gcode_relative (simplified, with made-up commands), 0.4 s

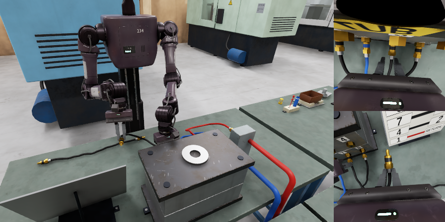R 504 -185 1066, 35 -8 -93, -21 -98 1, 13. L 581 8 958, 18 1 -98, 1 -100 -1, 24. Base. Camera 1181 -267 1586, -79 35 -51, 40 92 1

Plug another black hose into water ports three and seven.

T1 G91 G1 X5.1 Y25.1 Z0.0 A0.1 B1.1 C1.5 S0.4
T2 G91 G1 X-16.2 Y46.7 Z68.9 A-0.1 B-0.3 C3.1 S24.4
M100 (base) -0.3 -0.1 0.0
